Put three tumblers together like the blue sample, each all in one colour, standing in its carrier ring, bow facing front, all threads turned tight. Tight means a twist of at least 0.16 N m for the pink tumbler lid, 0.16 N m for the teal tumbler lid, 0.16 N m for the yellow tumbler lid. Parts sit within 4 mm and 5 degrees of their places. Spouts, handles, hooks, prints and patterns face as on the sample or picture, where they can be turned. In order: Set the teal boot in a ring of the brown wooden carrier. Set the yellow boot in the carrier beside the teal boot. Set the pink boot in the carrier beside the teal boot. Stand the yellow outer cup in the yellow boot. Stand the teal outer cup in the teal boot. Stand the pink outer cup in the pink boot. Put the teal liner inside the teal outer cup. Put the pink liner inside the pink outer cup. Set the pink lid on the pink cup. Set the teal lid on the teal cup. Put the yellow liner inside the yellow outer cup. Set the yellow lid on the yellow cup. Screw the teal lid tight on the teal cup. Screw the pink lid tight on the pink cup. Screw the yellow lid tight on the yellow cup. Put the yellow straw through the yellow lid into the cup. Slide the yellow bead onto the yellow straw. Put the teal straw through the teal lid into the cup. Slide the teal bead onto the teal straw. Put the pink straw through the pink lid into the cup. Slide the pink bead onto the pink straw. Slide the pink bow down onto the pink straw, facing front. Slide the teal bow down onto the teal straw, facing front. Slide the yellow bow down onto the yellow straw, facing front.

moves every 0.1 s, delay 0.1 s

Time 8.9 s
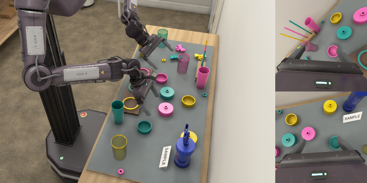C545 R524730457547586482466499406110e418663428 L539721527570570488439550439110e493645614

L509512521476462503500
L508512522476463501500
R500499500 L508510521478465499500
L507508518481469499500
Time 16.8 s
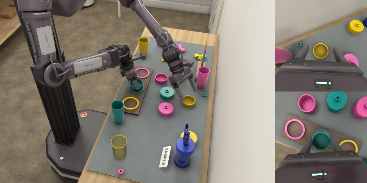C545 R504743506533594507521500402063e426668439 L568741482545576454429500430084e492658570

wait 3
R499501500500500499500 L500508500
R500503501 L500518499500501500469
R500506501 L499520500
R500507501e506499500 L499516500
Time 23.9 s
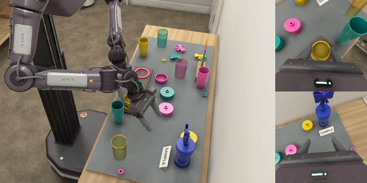C545 R524718422550582473452500412075e409658422 L498743476530577443411500454063e472668591

L499506501
L499507501
L499507501
L499504501
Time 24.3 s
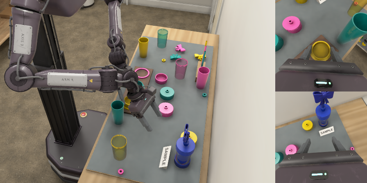C545 R524718422550582473452500412075e409658422 L498746476530577443411500454063e472668590

hold
hold
R496492500500501500507 L500500501500500500512
R491485497501501501500
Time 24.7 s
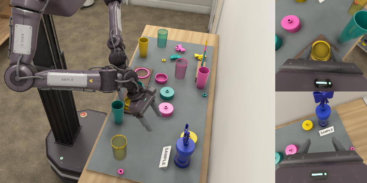C545 R524717422550582472452500412075e409658422 L498747476530577443411500454063e472668590

R479483493501501501500
R468485488501502502500
R459490484501503502500
R456497483501503502500
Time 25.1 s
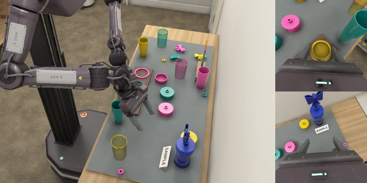C545 R513711417548583473450500413082e401657424 L498747476530577443411500454075e472668590

R456505483501502502500
R458511484501502503500 L499497501
R465516487501502502500 L499489502
R474520490501502502500 L501481504500497502509e505496507
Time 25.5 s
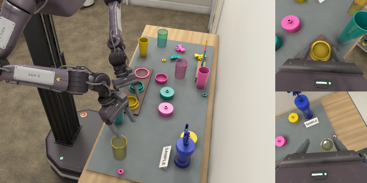C545 R495714409544586473447500415082e386650424 L498746476530577443411500454075e472668590

R485518495 L509476512502490506500
R493513499500501501500 L519475521505484509500
R497507500 L525480530506479510500
R499501501 L530486536506477510500
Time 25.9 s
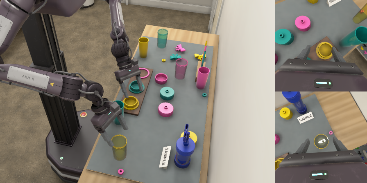C545 R489721407542587473446500416082e381647425 L503736482531582452421494439079e472667594

L531491539505476509500
L532494539505476508500
L533498540506475507500
L533501539506475506500
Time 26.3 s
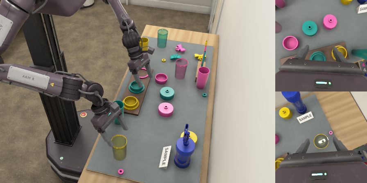C545 R489721407542587473446500416082e381647425 L517733500534590471450491414084e466668598

L532504539505475505500
L532507539505475503500
L528512535505477502500
L523515529504479501500
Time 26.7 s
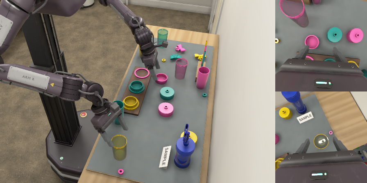C545 R489721407542587473446500416082e381647425 L531735517534594491487496401084e462670596

L515515519503484500500
L507512510502490500500
L502506504
L499501501500499499500
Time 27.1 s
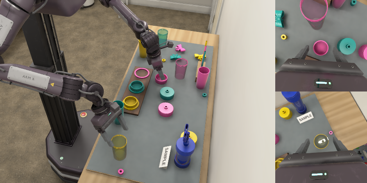C545 R489721407542587473446500416082e381647425 L537742524533594502508500400084e465670593

L499499501
hold
hold
hold
L500509501
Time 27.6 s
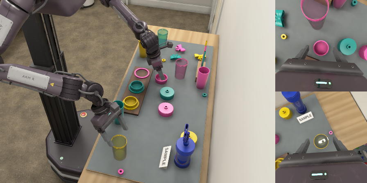C545 R489721407542587473446500416082e381647425 L537742524534594502508500400084e465670593

L501518501500500500469e507499495
L500520501e507499495
L499516502
L499509502
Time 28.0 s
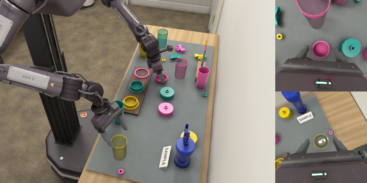C545 R489721407542587473446500416082e381647425 L538748524534594503508500400083e467669592

hold
hold
hold
L498490501
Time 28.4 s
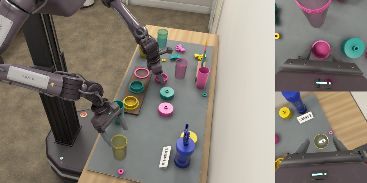C545 R489721407542587473446500416082e381647425 L537750524534594503508500400062e467669592

L494480503
L481475509500499500500
L466475514
L458482517500499500500
